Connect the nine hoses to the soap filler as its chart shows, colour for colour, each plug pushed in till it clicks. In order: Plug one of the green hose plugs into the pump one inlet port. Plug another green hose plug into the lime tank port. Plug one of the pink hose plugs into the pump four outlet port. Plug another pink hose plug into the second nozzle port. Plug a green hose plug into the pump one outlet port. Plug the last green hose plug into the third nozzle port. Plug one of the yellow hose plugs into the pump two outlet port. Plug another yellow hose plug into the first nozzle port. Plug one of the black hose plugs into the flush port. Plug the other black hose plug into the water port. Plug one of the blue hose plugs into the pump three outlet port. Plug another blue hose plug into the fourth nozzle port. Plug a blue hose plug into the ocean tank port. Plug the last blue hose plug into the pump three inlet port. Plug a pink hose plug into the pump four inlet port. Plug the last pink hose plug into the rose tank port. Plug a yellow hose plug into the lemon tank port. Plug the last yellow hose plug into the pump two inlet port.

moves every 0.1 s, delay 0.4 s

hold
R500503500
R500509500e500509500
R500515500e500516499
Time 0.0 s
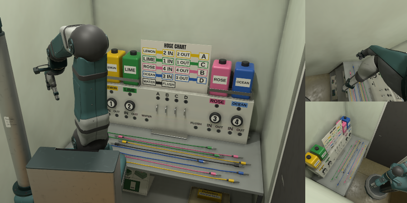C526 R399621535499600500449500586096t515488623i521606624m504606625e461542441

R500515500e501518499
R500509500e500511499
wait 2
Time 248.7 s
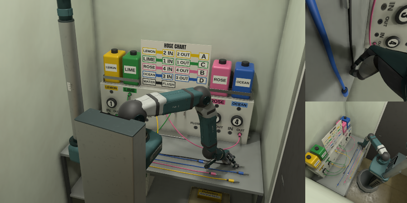C526 R621754583575564483523499597003t514531624i516555626m507544567e557633551

R486478496491494498500t503512497i502485494m500501498
R485476512488489497500t503514496i502482493m500501499
R485476524487486495500t503516495i502481492
R484478529488485494500t503513497i503486495
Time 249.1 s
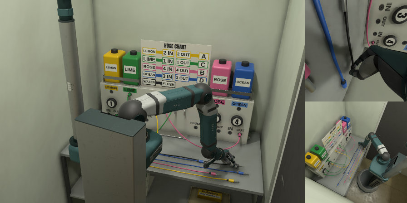C526 R618748578576562481523502597004t515531624i517555626m507544564e558626550

R484481531489485494500
R483483531489485494500
R483485530488484494500
R483487530488484494500t502514496
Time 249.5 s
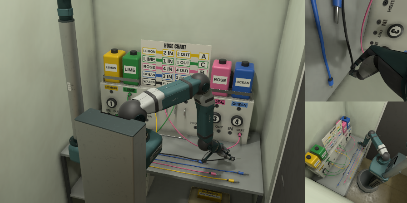C526 R612738585583554485506518598005t515530624i516555626m507545563e553616554

R483489530489484493500
R483492528489485494500t502515496i501485494
R483495527489485494500t503518494i502482492
R483497527488485494500t502515496i501485494
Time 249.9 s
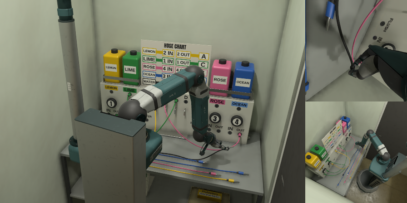C526 R605732598589545496487534593006t516529625i518555626m507545563e547610560

R482501527488484494500t503518494i501482492
R483502528488484495500t504520494i499479491
R482503528488484495500t505523492i503477490
R481502529489484495500t505525491i503475488
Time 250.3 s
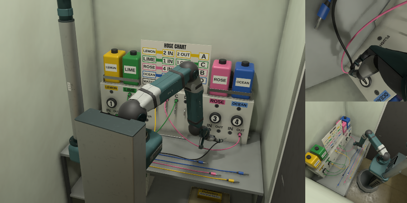C526 R598729609593536510472550582005t515530624i521554626m507545563e542608565

R480503529489484495500t505527489i505474487
R479504528489484496500
R478506527489484495500
R477508526489484495500t505527490
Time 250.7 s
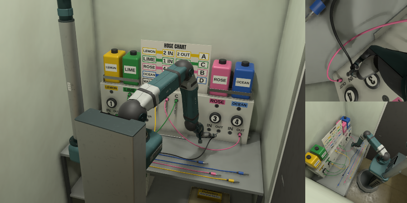C526 R591730621591532525460565564005t515530625i516554626m507545563e536608570

R476510523489484496500
R476511520490485496500
R477511517491486496500
R480510514492487496500
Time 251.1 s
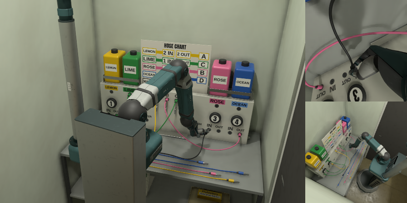C526 R582732633586530541453577543005t516530624i516554626m507545563e531610575

R483509510494489496500
R487508507496490496500t504527490i505475488
R491504505498493497500t502519494i503483493
R496502502t502513497i502488496
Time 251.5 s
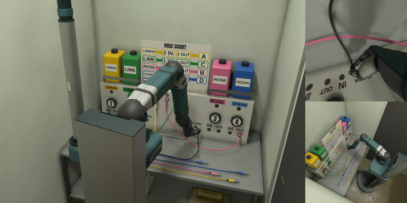C526 R573737640578531554451584522005t516530624i516554626m507545563e526613579

hold
R500500500500500500500
hold
hold
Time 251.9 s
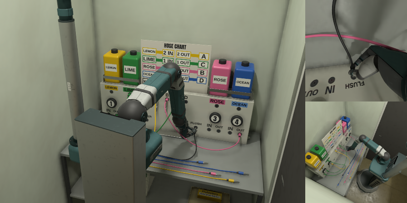C526 R569739643574530560453587514005t516530624i516555626m507545563e525615580

hold
hold
R501501504497502504500t502515495i503485494
R501501509495504507500t501517495i503483493
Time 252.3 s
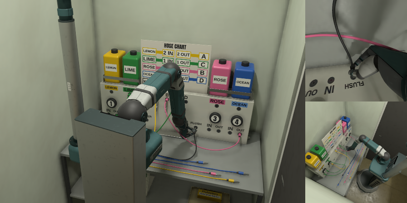C526 R568739643574530560453587514005t516530625i516555626m507545563e525615580

R502501509t501519494i503481492
R501501506498501502500t502517494i503483493
R501501504
R501499504t502517495
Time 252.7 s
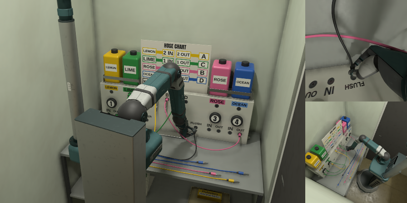C526 R569739644574536557450586512005t516530625i517555626m507545563e524615580

R501499504
R501499504
R501499504
R501498504t504519494i499481492
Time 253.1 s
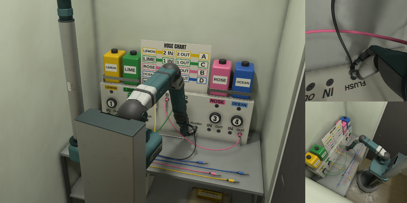C526 R569740646574538555448585511005t516530624i520555626m507545563e524616581

R501499504t504522492i500477489
Rt505526490i500474487
Rt505529489i500471485
Rt505531487i504469483
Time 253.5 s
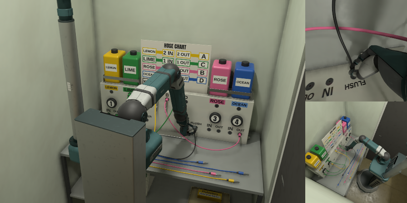C526 R569739647574538555448585511005t516530624i521554626m507545563e524616581

Rt506535484i507467481
Rt504528489i505473487
Rt504521493i504480492m500500499
Rt503517495i503484494
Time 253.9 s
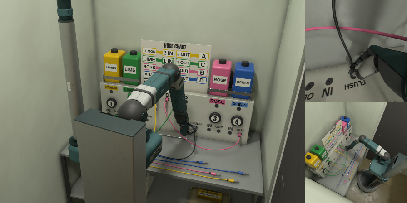C526 R570739648574538556448585511004t517530624i516554626m507545563e524616581

hold
R500500499i503483493
R500500500m500500501
R500500501
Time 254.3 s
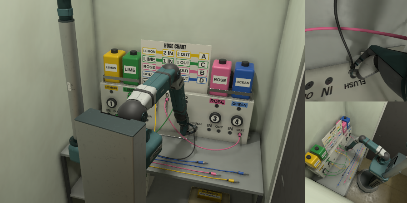C526 R570739648574538556448585511005t517531624i516555626m507545562e524616581

R501499503
R501499504
hold
hold
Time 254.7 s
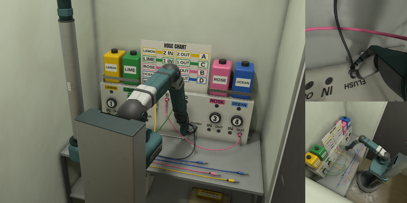C526 R570739648574538556448585511005t517530625i516555626m507545563e524617581

R502499503t502520493i503480492
R502499505t503524491i505477490
R502499506t502527489i503473487
R502500507500499500500t502529488i501468483
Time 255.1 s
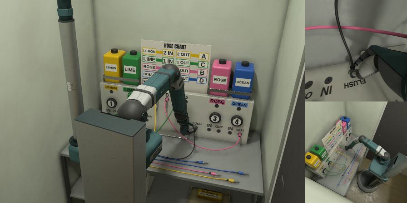C526 R570739649574538556448585511005t517530625i516555626m507545563e524617581

R503499508t503532486i506466481
R503499508t504533485i507465480
R503498508
R504498509i507466481
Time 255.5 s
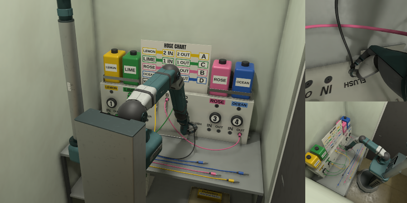C526 R570739650574538556448585511004t517532624i516556626m507545563e524618581

R505498510
R506498511
R506497512t501533485i507464479
R505497513
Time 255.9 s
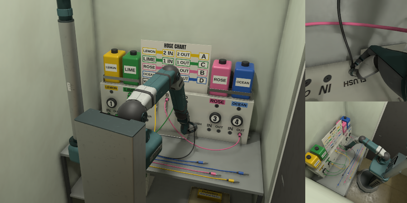C526 R571739652573539556448585510003t518532624i516555626m507545563e524619581

R504498510
R503499508
hold
hold
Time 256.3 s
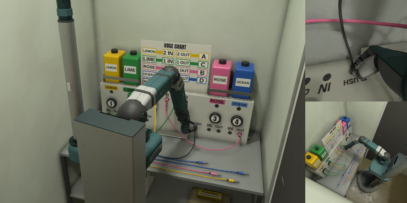C526 R572739654573539556448585510003t517532624i516556626m507545563e524620582

R502499502t502525490i505472486
R501499498t500509498i501490497
R500499498t500499500i500501500
R499498498501501500500t500497500i500503500
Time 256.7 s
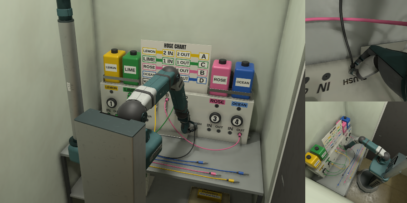C526 R572739654573539556448585510003t517532624i517556626m507545563e524620582

R493494494502504503500t501495499i500504499
R487488488502508506500t500483500i500518498m500498503
R484479483502513510500t499487500i500521497m500498505
R485470479502516512500t498492501i499515499m500499508
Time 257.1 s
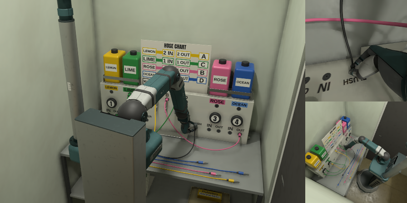C526 R571739654574538556448585511007t517530624i516559627m507545563e524619582

R487462473501519514500i499504500
R486457468500521515500t499501500i499498501m499501506
R478460463500523516500
R467468459502524516500i500498500
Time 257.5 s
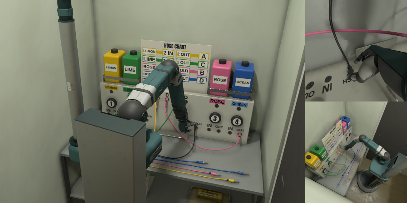C526 R566731647577545545441577523029t516517624i516578624m507543568e521607580

R456480460504524516500m500500501
R448489465505524516500
R443496472505524516500
R440499478506523516500
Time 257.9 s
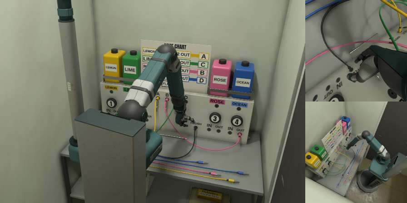C526 R557716632576561522436564543027t515518624i515576625m506544574e517587572

R437502484506522516500
R435504488506521517500
R434506493506521518500
R434507497507521518500
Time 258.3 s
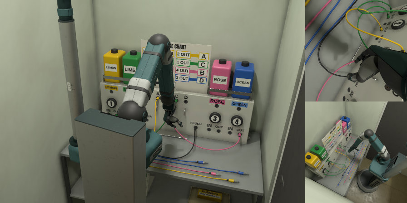C526 R535714618565576504442545568027t515518624i515576625m506544574e508577569

R434509501507521519500
R434511504506520519500
R435513508506520520500
R436515511507520521500
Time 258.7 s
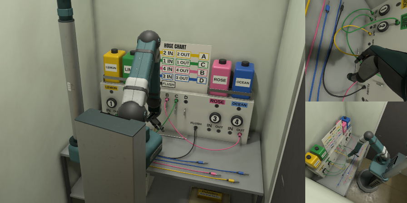C526 R508716614544590495457526586027t515518624i515576625m506544574e496575570

R439517514507520522500
R442519516507520522500
R447521517507519522500
R452523518507518522500
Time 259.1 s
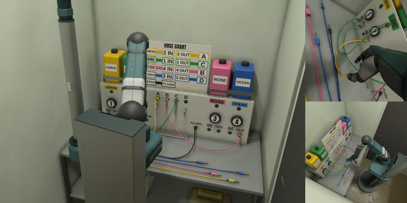C526 R482721616516599494479509597027t515518624i515576625m506544574e484580575

R459523517506517521500
R465523516505515520500
R470524515505514519500
R475524513504512517500
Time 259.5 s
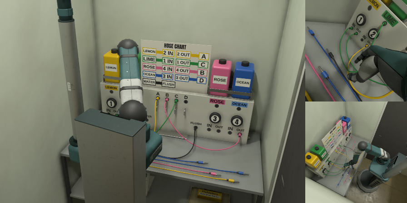C526 R460729623485599502505498600027t515518624i515576625m506544574e472591582

R481523510503511515500
R486521508502509513500
R491519505502508511500
R494516503502506508500
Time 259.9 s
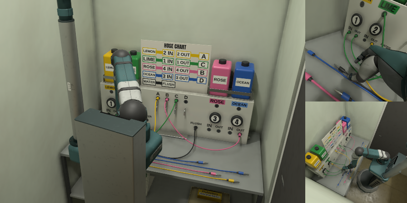C526 R447739629461591513525497597027t515518624i515576625m506544574e465605586

R497510501501503505500
hold
hold
hold
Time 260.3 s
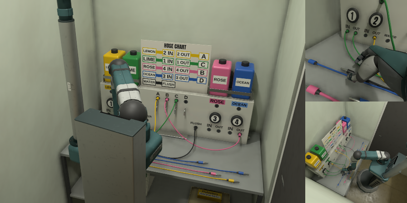C526 R442746632449584520536500593027t515518624i515576625m506544574e462616588

R493501504500498499500t500504500i500496500
R485501507499497499500
R483501507499497499500t500504500i500496500
R487500506500497499500t500504500i500496500
R489500505500497499500i500496500
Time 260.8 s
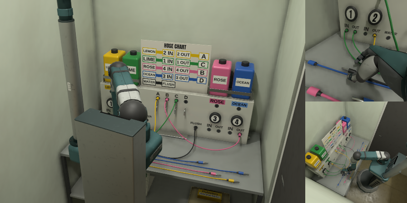C526 R441747632448583521537500593027t515518624i515576625m506544574e462618589

R489501505500498500500t500503500i500496500
R488501505500498500500t500503500i500496500
R488501505500498500500t500504500i500496500
R489500505500497499500i500496500
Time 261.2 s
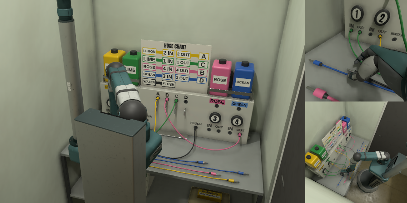C526 R435747635448584518532500595019t516523624i515571625m506544574e459618588

R490501504t500504500i500496500
R494505503t500504500i500496500
R497509501t499504500i500495500
R499511500500500500500t499504500i500495500
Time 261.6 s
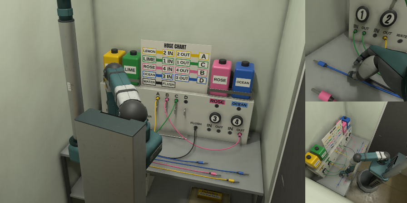C526 R430748637448584516530500596013t516527624i515566625m506544574e456619587

R500511499t499504500i500495500
R501508500t500504500i500495500
R501505500t500504500i501495500
Rt500499500i501495500
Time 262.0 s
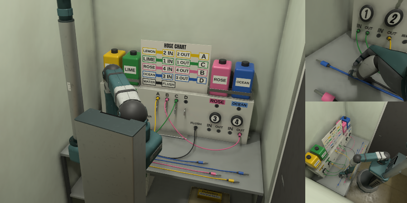C526 R428750638448584515528500596006t515531624i516561625m506544574e455622587

R500505501i501495500
Ri500495499
Ri500494498
Rt499498500i499503500
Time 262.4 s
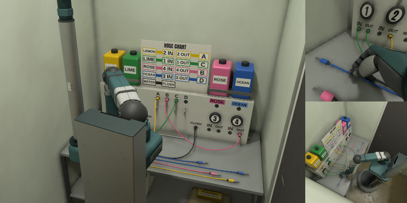C526 R428752637448584515528500596001t516534625i516555626m506544574e455623587

R500503501t499491500i498518500
R500502501t499489501
Rt499488501i499513500
R501501498t499489501
